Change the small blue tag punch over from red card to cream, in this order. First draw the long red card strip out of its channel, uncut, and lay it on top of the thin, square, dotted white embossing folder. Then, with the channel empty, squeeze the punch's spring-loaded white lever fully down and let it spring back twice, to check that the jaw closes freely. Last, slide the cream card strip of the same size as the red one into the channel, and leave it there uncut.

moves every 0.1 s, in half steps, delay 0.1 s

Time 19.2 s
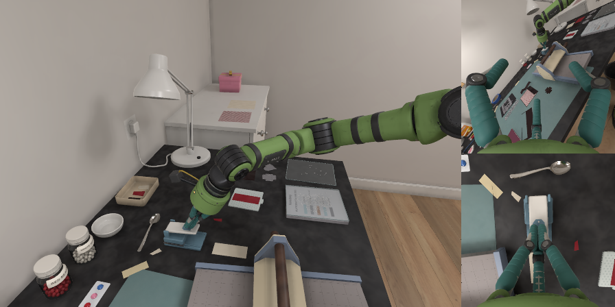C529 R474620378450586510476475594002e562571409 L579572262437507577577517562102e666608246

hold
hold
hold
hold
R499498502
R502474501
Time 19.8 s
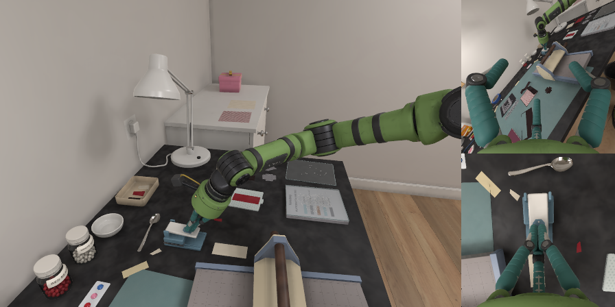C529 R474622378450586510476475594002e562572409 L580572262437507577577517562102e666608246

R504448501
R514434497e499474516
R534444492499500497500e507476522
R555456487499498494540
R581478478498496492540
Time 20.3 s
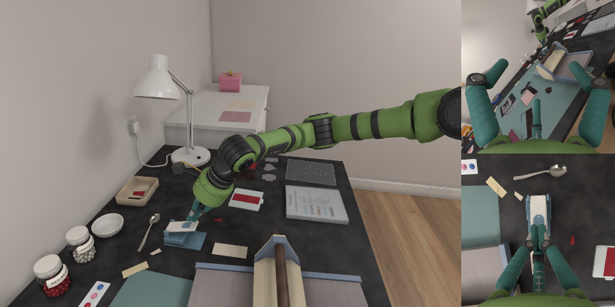C529 R478611377451587510475475594007e563567413 L579572262437507577577517562102e665608246

R601494472500496490540
R613514466498496489526
R610532466e537502528
R587544472498498492500e533518515
R557550481499498494500
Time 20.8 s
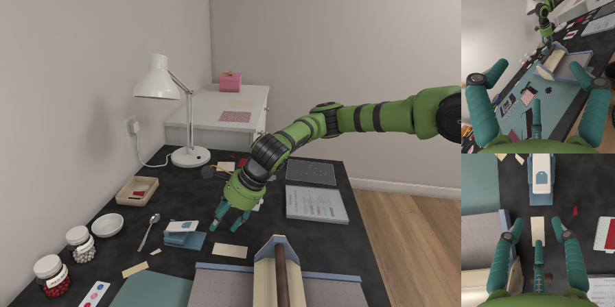C529 R499614371456589508472478593054e570564420 L579572262437507577577517562102e665608246

R527536492
hold
R503508499
hold
hold
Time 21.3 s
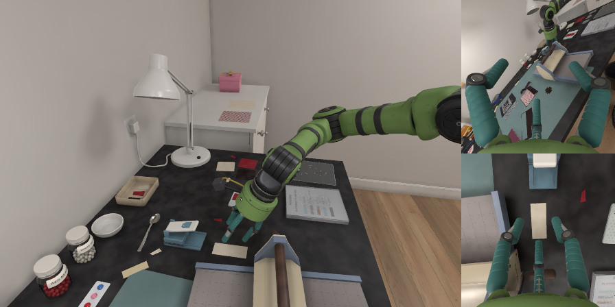C529 R503618370458590507471478593054e571566420 L579572262437507577577517562102e666608246

hold
R499528502497500483500
R499556502495500468500
R496572502492500456500
R493566500492500456500
R493548500493500464500
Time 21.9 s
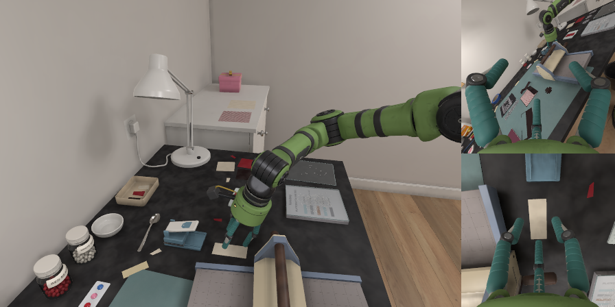C529 R502627370474596505468487594054e568570415 L579572262437507577577517562102e666608246

R494534498495500472500
R482518502498500482500
R467510506497500486500
R451510508498500492500
R447508510498500492500
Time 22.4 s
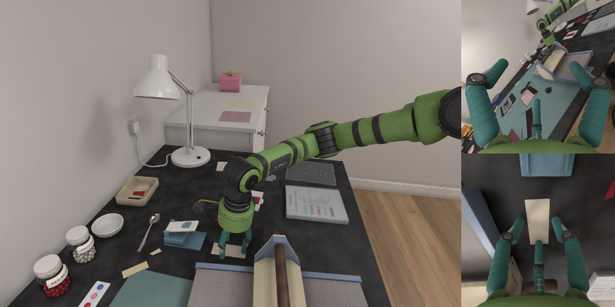C529 R499632370492600501466496594054e561574406 L579572262437507577577517562102e666608246

R457508507
R467506506
R478506504
R482506505501500503500
R486506503
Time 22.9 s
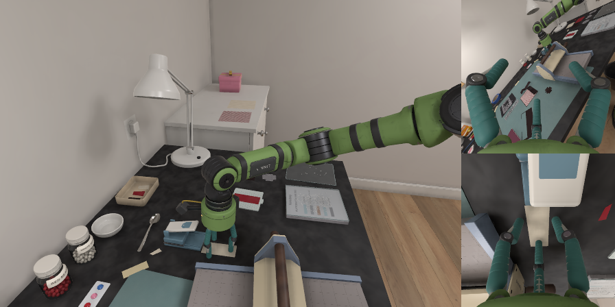C529 R492632372496600501466498594055e557574401 L579572262437507577577517562102e666608246

hold
hold
R496506502501500503485
hold
hold
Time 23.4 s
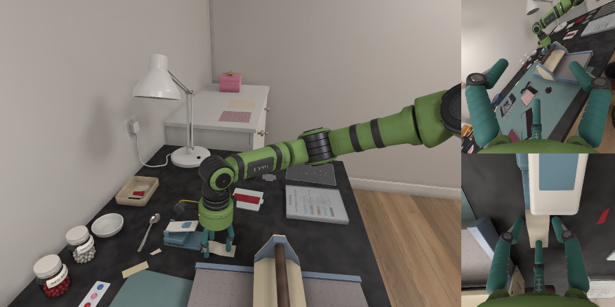C529 R491632372496600500466498594051e557574400 L579572262437507577577517562102e666608246

R497506501
hold
R497506501502500501493
R497506501502500501504
hold
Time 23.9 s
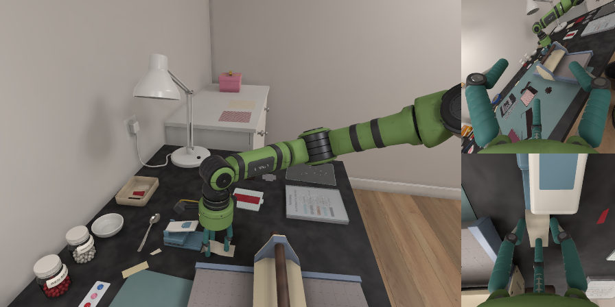C529 R491632372496600501466498594045e557574400 L579572262437507577577517562102e666608246

hold
hold
hold
R502498501502500508500
R509490501502500516500
R518480510504504522500
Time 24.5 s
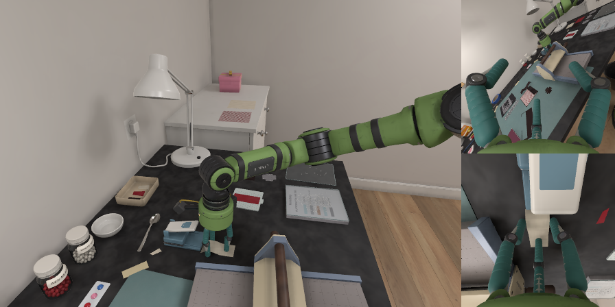C529 R491632372494600501466497594045e558574402 L579572262437507577577517562102e666608246

R528472516505506525500
R523474516
R515484510500502510500
hold
hold
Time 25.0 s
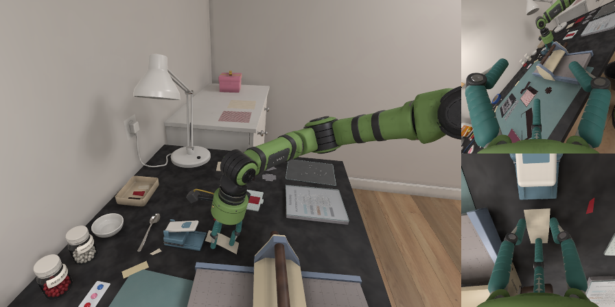C529 R495628374481598504469490595045e564570411 L579572263437507577577517562102e666608246

hold
hold
R478502504
R454504510
R439508512
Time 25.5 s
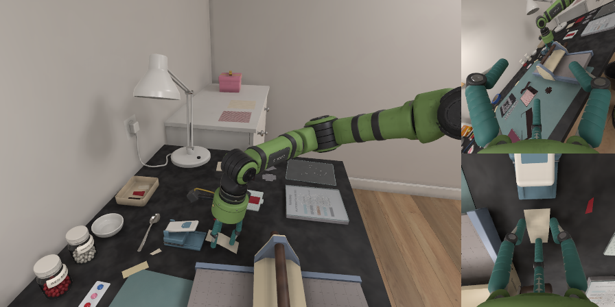C529 R493628375481598503469491595045e562570409 L579572263437507577577517562102e666608246

R443510509
R457510510502500501500
R471508507
R483506503
R493504500502500501513
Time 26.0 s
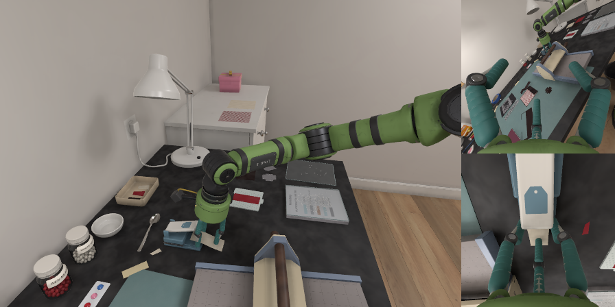C529 R483630377481598504469491595045e558572403 L579572262437507577577517562102e666608246

hold
hold
hold
hold
hold
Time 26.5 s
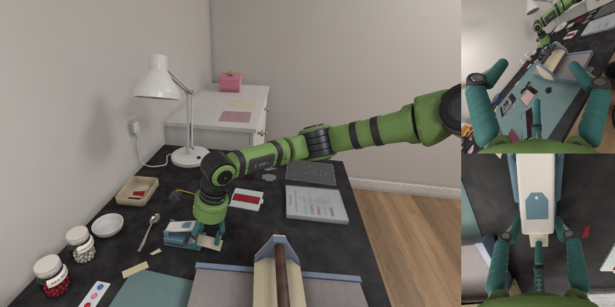C529 R483630377481598504469490595058e557572403 L579572262437507577577517562102e666608246

R491486503502502516516
R481472504505502532500
R471462507508502544500e529494539
R465462505511500548500
R458472508509500550500
R453480509509500547500
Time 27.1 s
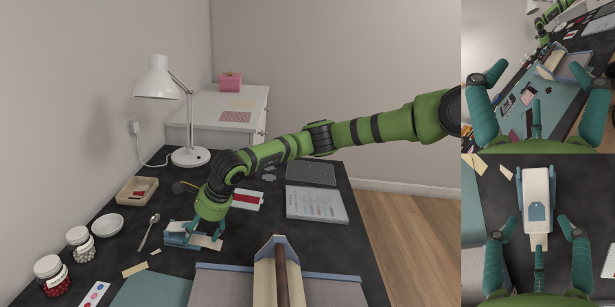C529 R478624378458590509474478594074e562571409 L579572263437507577577517562102e666608246

R461496507506500533500
R472506505
R486514503501500506500
R491512503
R486508503
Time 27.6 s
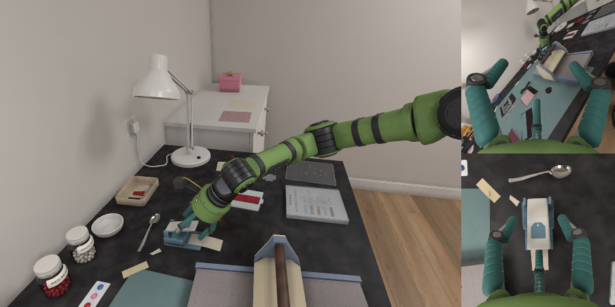C529 R471624379442581512479471593074e564573409 L579572262437507577577517562102e666608246

R478506504
R469506506
R467504506
R475500505
R491494503
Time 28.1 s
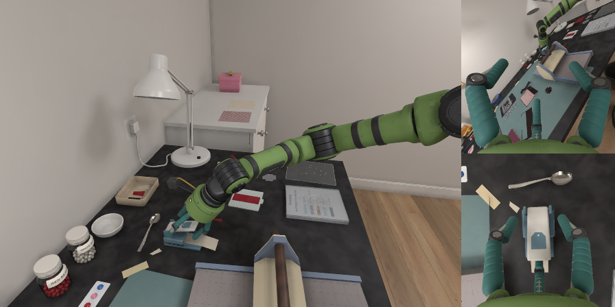C529 R467624380443581512478471593074e561574406 L579572262437507577577517562102e666608246

R519492496
R542492492
R540500491
R519508496
R494512501
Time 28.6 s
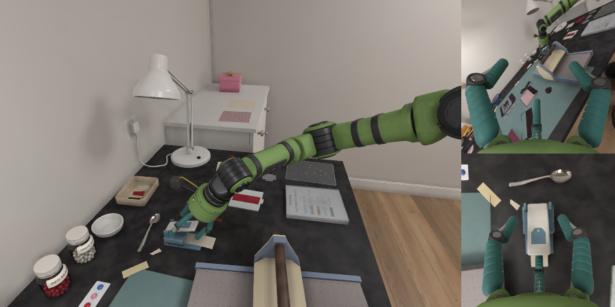C529 R471624379442581512479471593074e563573409 L579572263437507577577517562102e666608246

R476510503
R469506506
R467504506
R474504506
hold
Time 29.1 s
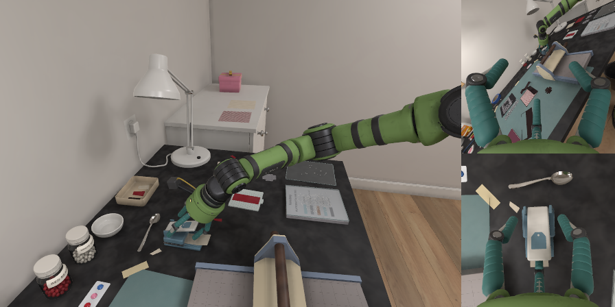C529 R467624380443581512478471593074e561574406 L579572262437507577577517562102e666608246

hold
hold
R499498502
R503492499
R522474496
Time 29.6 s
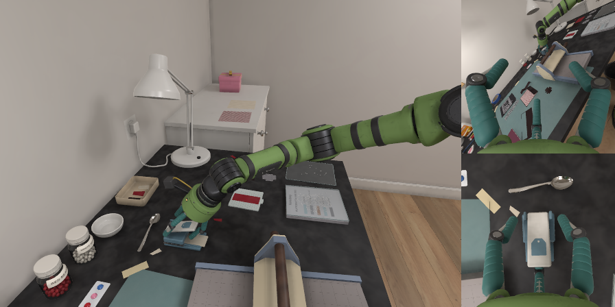C529 R466624380443581512478471593074e561574405 L579572262437507577577517562102e666608246

R546454490502500501522
R568426486
R579406484500500500500
R575392486
R562394487e511428544
